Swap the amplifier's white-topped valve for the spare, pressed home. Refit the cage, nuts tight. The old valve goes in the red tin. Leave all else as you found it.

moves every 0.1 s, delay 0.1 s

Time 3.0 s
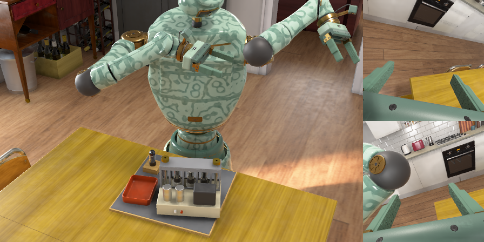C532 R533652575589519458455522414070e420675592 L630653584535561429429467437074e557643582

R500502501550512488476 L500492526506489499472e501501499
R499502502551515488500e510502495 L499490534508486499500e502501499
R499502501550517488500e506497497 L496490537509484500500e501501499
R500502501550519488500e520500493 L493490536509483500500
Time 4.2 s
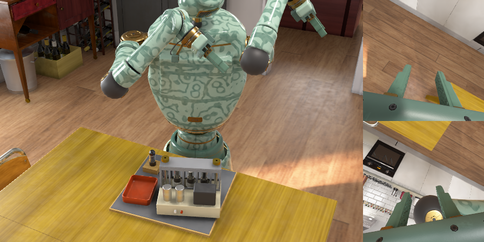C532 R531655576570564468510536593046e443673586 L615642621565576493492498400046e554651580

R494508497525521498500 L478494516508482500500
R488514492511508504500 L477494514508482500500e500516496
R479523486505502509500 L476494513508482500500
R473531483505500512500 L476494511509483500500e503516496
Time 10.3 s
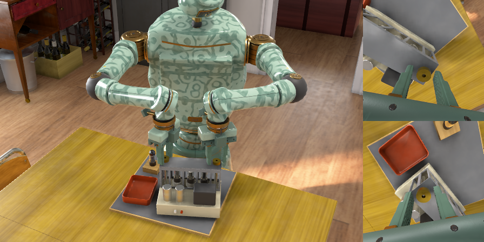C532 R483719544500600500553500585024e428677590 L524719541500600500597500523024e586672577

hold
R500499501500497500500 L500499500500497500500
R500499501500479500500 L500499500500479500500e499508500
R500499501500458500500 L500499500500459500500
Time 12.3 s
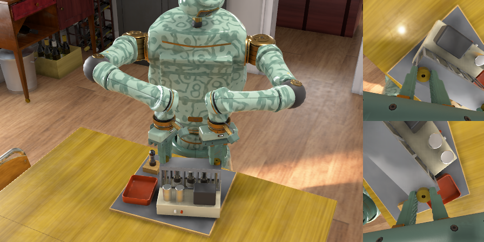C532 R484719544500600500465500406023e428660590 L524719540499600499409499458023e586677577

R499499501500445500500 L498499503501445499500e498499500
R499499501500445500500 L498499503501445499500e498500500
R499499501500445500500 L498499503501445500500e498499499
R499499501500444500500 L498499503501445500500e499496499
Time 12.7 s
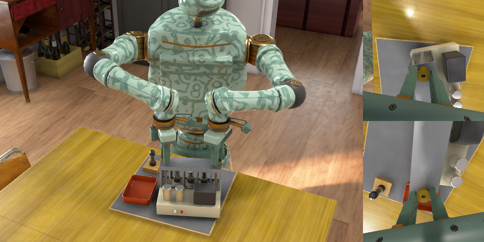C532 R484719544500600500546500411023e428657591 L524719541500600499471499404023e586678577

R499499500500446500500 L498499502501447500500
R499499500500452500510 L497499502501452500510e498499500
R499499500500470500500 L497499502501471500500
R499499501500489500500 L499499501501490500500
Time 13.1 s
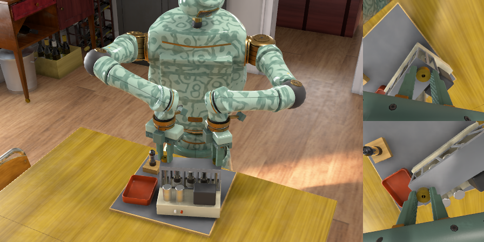C532 R483719544500600500594500466033e429655591 L523719541500600499543499410033e585677577

hold
L501499500500500500500
hold
R500499500
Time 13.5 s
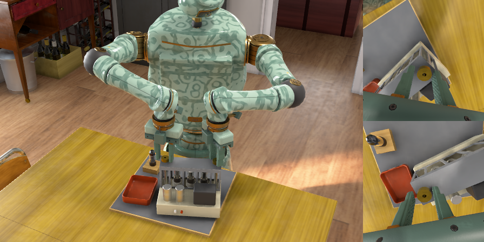C532 R483719544500600500595500470033e429655591 L523719541500600500546500411033e585677577

hold
hold
hold
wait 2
R501499502
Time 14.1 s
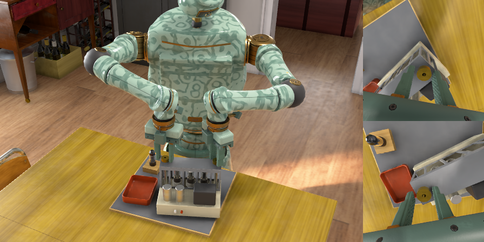C532 R483719544500600500595500470033e429655591 L523719541500600500546500411033e585677577

hold
hold
hold
R499499500500516500500 L500500501500516500500
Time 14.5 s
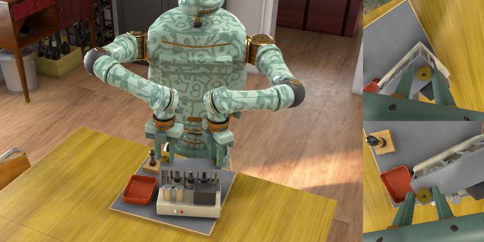C532 R484719544500600500595500470033e429655591 L523719541500600500546500411033e585677577

R500499500500534500500 L500500501500534500500
R500500500500545500500 L500499501500545500500
R500500501500552500500 L500499500500552501500
R500500501500555500500 L500500500500555501500
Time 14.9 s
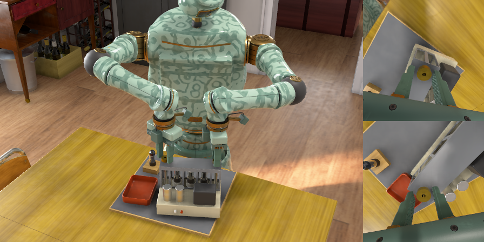C532 R484719544500600500559500419033e428656591 L523719541500600500484500401033e586673577

R500500501500555500500e498508499 L500500501500555500500
R500500500500555500500 L500500501500555500500
R500500500500555500500 L500499500500555500500
R500500501500555500500 L501499500500555500500
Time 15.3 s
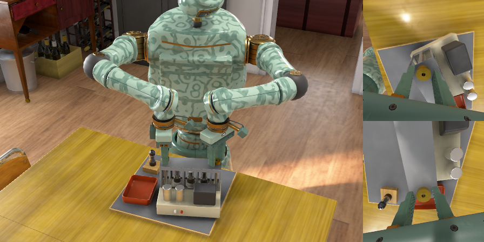C532 R484719544501600500480501402033e428659590 L523719541500600500416500445033e586668577

R500500501499555500500 L500499501500555500500
R500500501499556501500 L500499501500555500500
R500500500500556501500 L500500501500555500500
R501500500500555500500e499512499 L500500500500555501500
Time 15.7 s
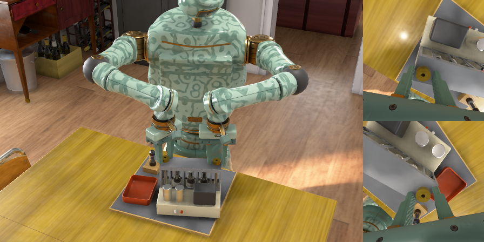C532 R483719544500600500413500450033e428662590 L524719541500600500403500525033e586664577

R501500501500555500500 L500500500500555501500
R500500501500555500500 L500499500500556500500
R500500500499555500500 L500499501500556500500
R500500501499555500500 L500499501500555500500
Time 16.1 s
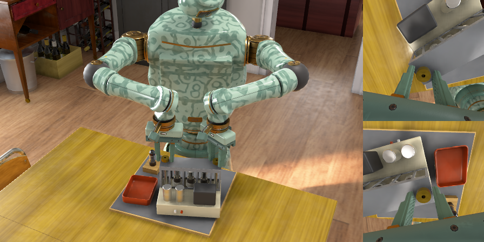C532 R484719544500600499405500530033e427667590 L523720541500600500454500589033e586660577

R500500501500555500500 L501500501500555500500
R500500500500555500500 L500500500500555500500
R500500500500555500500 L500500500500555500500
R500500501500555500500 L500499500500555500500
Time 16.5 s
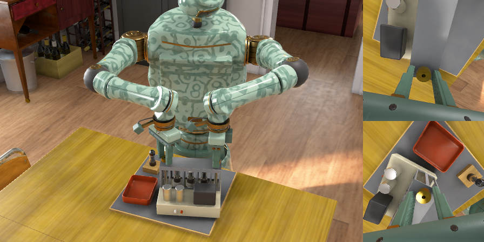C532 R484719544500600500458501591033e427670590 L523720541500600500535500594033e586658578

R500500501500554500500 L501499501500554500500
R501500501500548501500 L500499501500548500500
R501500500500540501500 L500500500500539500500
R500500500500523500500 L500500500500523500500
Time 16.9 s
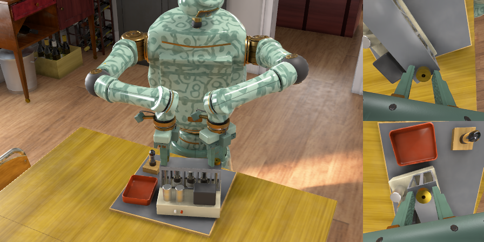C532 R484720544499600500529500596033e428674589 L524720541500600500588500547033e585655578

hold
R499499501500501500500
R500499501500500500481 L500499501500500500481
hold
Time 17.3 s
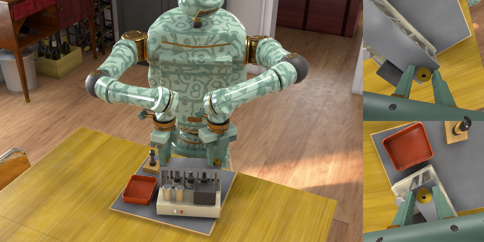C532 R484720544500600500536500593031e428674589 L524720541500600500591500541024e585655578

hold
hold
R500499500499497500500 L500499500500497500500
R500499500500484500500 L500499500500484500500e501506499
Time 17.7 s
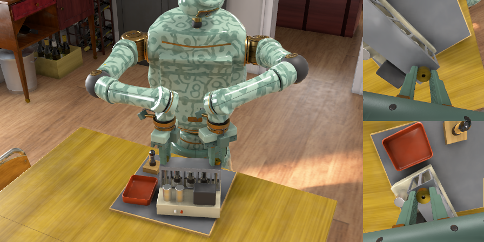C532 R484720544500600500534500594023e428674589 L524720541500600500591500542023e585655578

R500499500500468500500 L500499501500468500500
R500499500500455500500e499495500 L500499501500455500500
R500499500500448500500 L500499501500448500500
R500499500500445500500 L500499501500446500500
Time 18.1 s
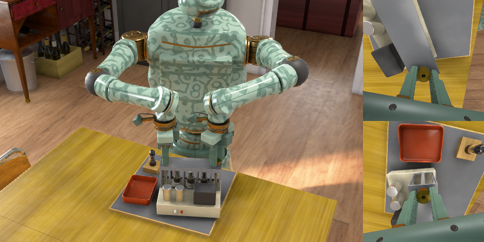C532 R484720544500600500474500596023e428672589 L524720541500600500549500587023e586658578

R500499500500444500500 L500499500500445500500
R500499500500444500500 L500499500500445500500
R500499500500445500500 L500499500500445500500
R500499500500445500500 L500499500500444500500
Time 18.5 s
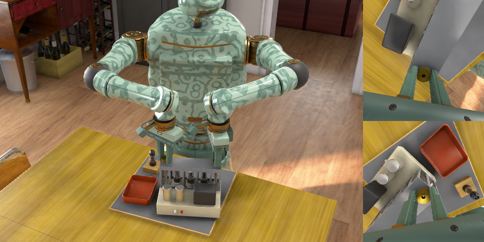C532 R484720544500600499411500545023e427667590 L524720541500600500469500595023e586661577

R500499500501444500500 L500499500500444500500
R500499500501444500500 L500499500500445500500
R500499500501445500500 L500499500500445499500
R500499500501445500500 L500499500500445499500
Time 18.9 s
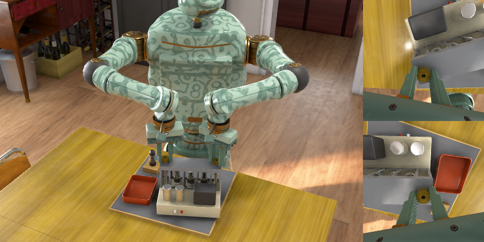C532 R484720544500600499407500464023e427663590 L524720541500600500409499540023e587664577

R500499500501444500500 L500499500500444499500
R500499500501444500500 L500499500500444499500
R500499500501445500500 L500499500500445499500e498512499
R500499500501445501500 L500499500500445499500
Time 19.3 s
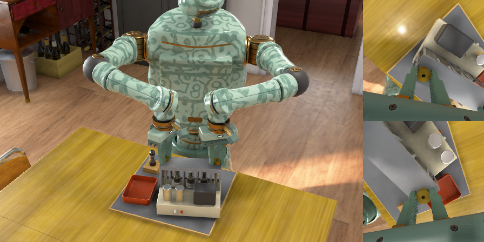C532 R484720544501600499465500406023e427660590 L524720541499600500409499459023e587668577

R500499500500445501500 L500500500500445499500
R500499500500445501500 L500500501500445499500
R500499500500444501500 L500500501501444499500
R500499500500444501500 L500500501501444499500
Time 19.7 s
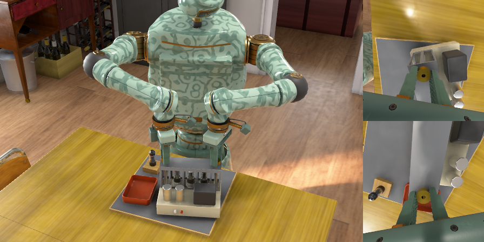C532 R484720544501600500546499411023e428657591 L524720541500600499470499405023e587672577

R500499500500446501500 L500500501501446500500
R500499500500452501500e502498500 L500500501501452500500
R500499500500461501510 L500500501501461500510
R500499500500477501500 L500500501501478500500
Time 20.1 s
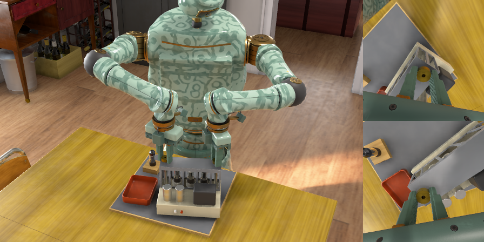C532 R484719544501600500593499463028e429656591 L524720541500600499540500408033e586676577

L501500501500492500500
R500499501 L501499501500499500500
L500499501
R500499501500500500500
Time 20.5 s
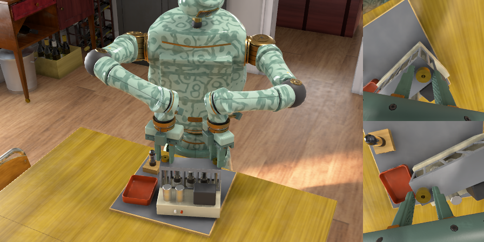C532 R484719544500600500595500469033e429656591 L524720541500600500546500411033e586677577

hold
hold
R500499501500516500500 L500499501500516500500
R500499501499534500500 L500499500500534500500
R500500501499545500500 L500499500500545500500
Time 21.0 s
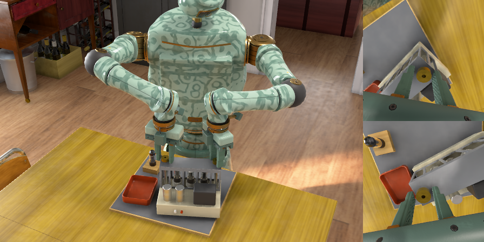C532 R484719544500600500589500454033e429656591 L524720541500600500530500405033e586675577

R500500501500551500500 L500499501500551500500
R500500501500555500500 L500499501500555500500
R500499500500556500500 L500499500500556500500
R500499500500555500500 L500499500500555501500
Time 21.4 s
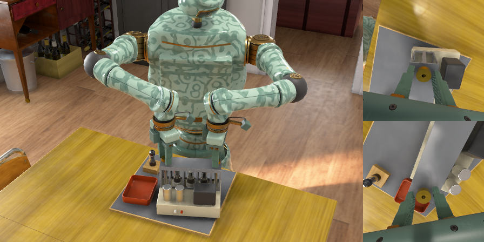C532 R484719544500600500531500405033e428658591 L524720541500600500455500411033e586670577

R500499501500555501500 L500499501500555501500
R500500501500555501500 L500499501500555500500
R500500501499555500500e498510499 L500499501500555500500
R500499500499556500500 L500499500500555500500e501496501
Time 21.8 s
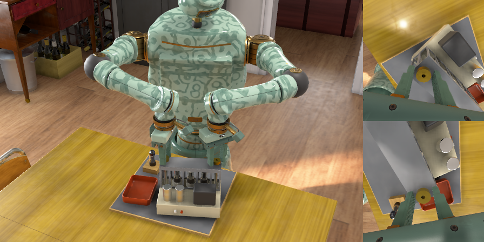C532 R484719544500600501451500413033e428661590 L524720541500600500404500473033e587666577

R500499501500556500500 L500499500500556500500
R500500501500556501500 L500499500500556500500
R500500501500555501500 L500499501500555501500
R501499501499555500500 L500499501500555501500
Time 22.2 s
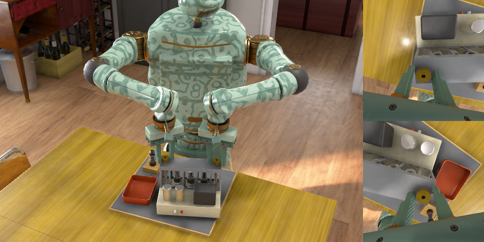C532 R484719544500600501402500479033e428664590 L524720541500600500416500554033e586663577

R501499501499555500500 L501499500500555500500
R500500501500556500500 L500499501500556500500
R500500501500555500500 L500499501500555500500
R500499501500555501500 L500499501500555500500
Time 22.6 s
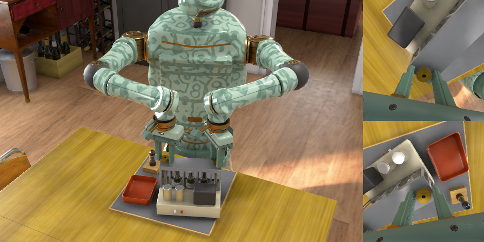C532 R484719544500600500419500558033e427668590 L524720541500600500484500599033e586659578

R500499501500555501500 L500499500500555500500
R501500501500555500500e501513499 L500499500500555500500
R500500500500554500500 L500499500500554500500
R500499500500548500500 L500499501500549500500
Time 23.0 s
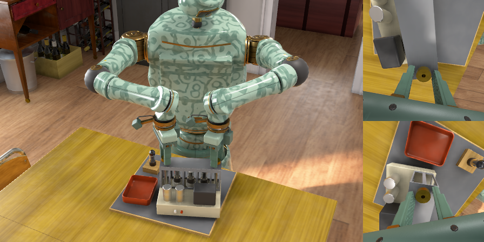C532 R484719544500600501488499599033e428672589 L524720541500600500562500579033e585657578

R500499501499539501500 L500499501500540500500
R501500502500523501500 L500500501500523500500
R500499501500508500500
R500499500
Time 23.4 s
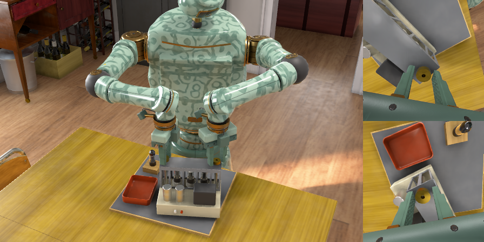C532 R484719544500600500535500594033e428674589 L524720541500600500591500541033e585656578

R500499500500500500481 L500499501500500500481
hold
L500499500
hold
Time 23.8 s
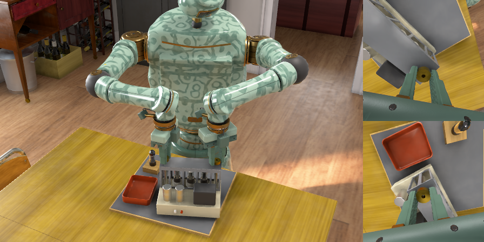C532 R484719544500600500536500593023e428674589 L524720541500600500591500541023e585656578

R500499501500497500500 L500499500500497500500
R500499501500483500500 L500499500500483500500
R500499501500468500500 L500499500500468500500
R500499501500456500500 L500499500500456500500
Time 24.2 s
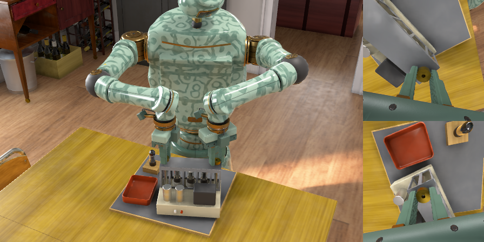C532 R484719544500600500519500598023e428673589 L524720541500600500583500556023e585656578

R500499501500449500500 L500499500500448500500
R500499501501446500500 L500499500500444500500
R500499501501445500500 L500499500500444500500
R500499501501444500500 L500499500500445500500
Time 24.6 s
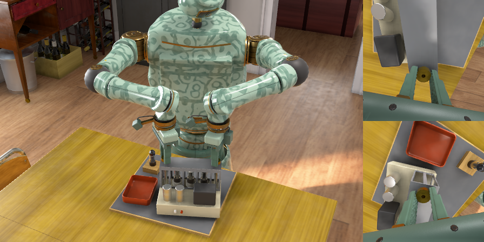C532 R484719544500600500445500584023e428668590 L524720541500600500520500598023e586658578

R500499500501444500500 L500499500500445500500e502509499
R500499500501445500500 L500499500500445500500
R500499500501445500500 L500499500500444500500
R500499500501445500500e502495500 L500499501500444500500
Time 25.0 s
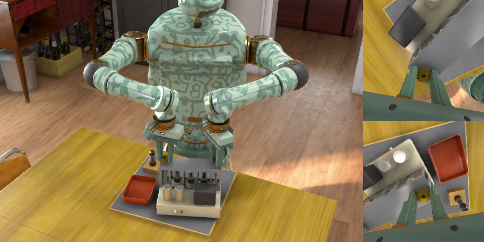C532 R484719544500600500401500515023e427664590 L524720541500600500441500581023e586662577

R500499500501445500500 L500499501500445500500
R500499500501445500500 L500499501500445500500
R501499500501445500500 L500499501500445500500
R501499500501445500500 L500499501500445500500
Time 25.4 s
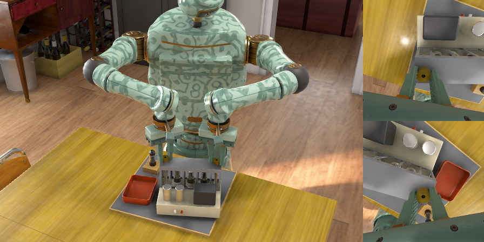C532 R484719544500600499422500437023e427661590 L524720541500600500401500510023e587665577

R501499500501444500500 L500499501500445499500e499511499
R501499500501444500500 L500499501500445499500
R501499501501445500500 L500499501500444499500
R501499501501445500500 L500499501500444500500
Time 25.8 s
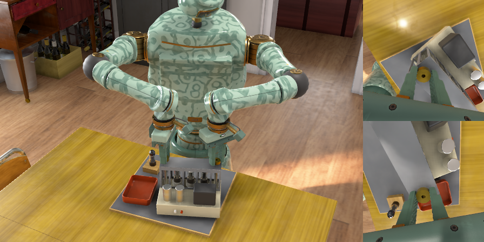C532 R483719544500600499495499400023e428658591 L524720541500600500426499433023e587670577

R501499501501444501500 L500499501500445500500
R501499501501444501500 L500499501500445500500
R501499501501446501500 L500499501500446500500
R501499501501452501500 L500499501500452500500
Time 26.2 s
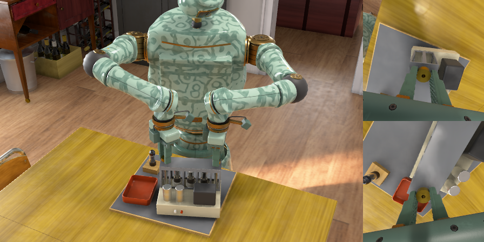C532 R484719544501600499571499429023e428656591 L524720541500600499500499400023e587674577

R501499501501461501510 L500499501500461500510
R501499502501477501500 L500499501501477500500
R500499501500492501500 L500499501500492500500
R500499501
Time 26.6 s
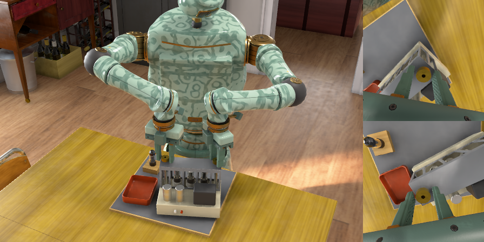C532 R484719544500600500595500469033e429655591 L524719541500600500546500411033e586676577

L500500501500500500500
hold
hold
hold
R500500501500516500500 L500499500500517500500
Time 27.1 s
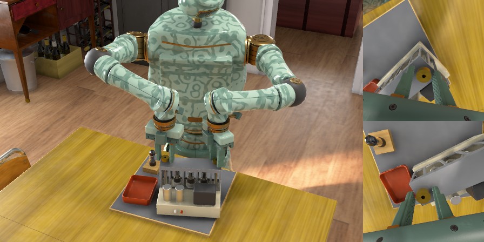C532 R484719544500600500595500469033e429655591 L524720541500600500546500411033e586676577

R500500500500533500500 L500499500500534500500
R500499500500545500500 L500499500500545500500
R500499501500552500500 L500499501500551500500
R500499501500555500500e498508499 L500499501500555500500
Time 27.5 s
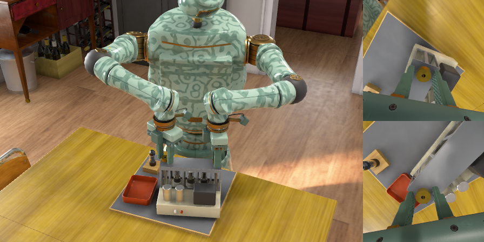C532 R484719544500600500559500419033e429656591 L524719541500600500485500401033e586672577

R500500501500555500500 L500499500500555500500e500493500
R500500500499555500500 L500499500500555500500
R500500500499556500500 L500500500500556500500
R500499501500555500500 L500499501500555500500
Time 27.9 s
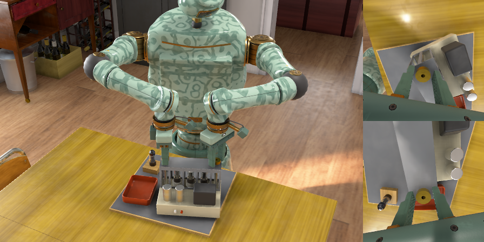C532 R484719544500600500479500402033e428659590 L524720541500600500416500446033e586668577

R500499501500555500500 L500499501500555500500
R500499501500555500500 L500499500500555501500
R500500501500555500500 L500499500500555501500
R500500501500556501500 L500499501500555500500
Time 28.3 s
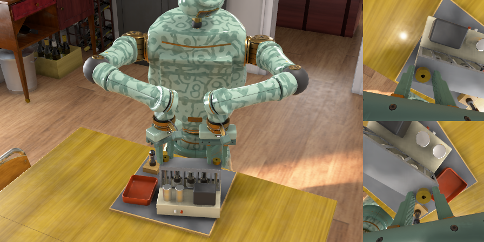C532 R484719544501600500414501449033e427662590 L524720541500600500403500525033e587664577

R500499500499556501500 L500499501500555500500
R501499501499555500500 L500499500500555500500
R500500501500555500500e500511499 L500499500500556500500
R500500501500555500500 L500499500500556500500
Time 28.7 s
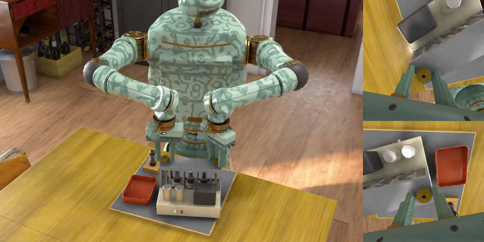C532 R484719544500600500405500530033e427665590 L523720541500600500454500589033e586660577

R500500501500555500500 L500499501500555500500
R500500501500555500500 L500499501500555501500
R500499500500556500500 L500499500500555500500
R501500501500555501500 L500499500500555500500
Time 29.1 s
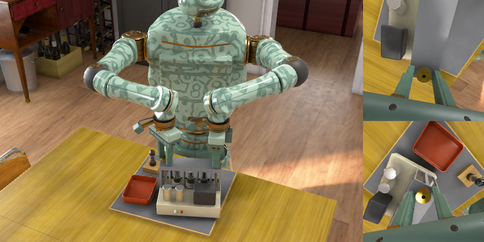C532 R484719544500600500459500591033e427670590 L523720541500600500535500594033e585657578

R500500501500554501500 L500499501500554500500
R500499501500549500500 L501499501500549500500
R500499500499540500500 L500499501500540500500
R500499500499523500500 L499499500500523500500
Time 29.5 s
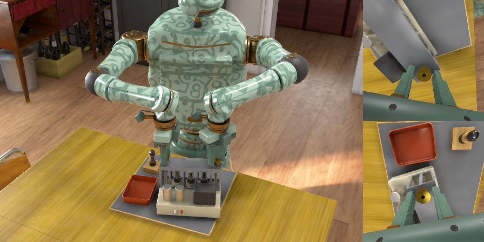C532 R484719544500600500529500596033e428673589 L523719541500600500588500547033e585655578

hold
R500500501
R500500501500499500481 L500500501500500500481
hold
